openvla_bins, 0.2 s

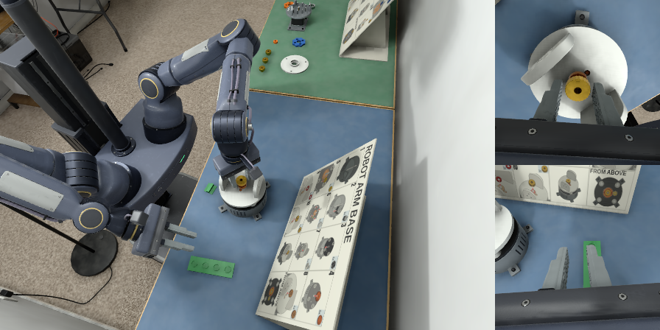R -140 185 703, 84 37 41, -11 84 -53, 22. L -18 39 813, 9 54 84, -87 45 -20, 37. Base. Camera 813, -9 -54 -84

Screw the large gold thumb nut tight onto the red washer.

128 128 128 128 128 128 50 128 128 129 121 83 58 85 128 128 128
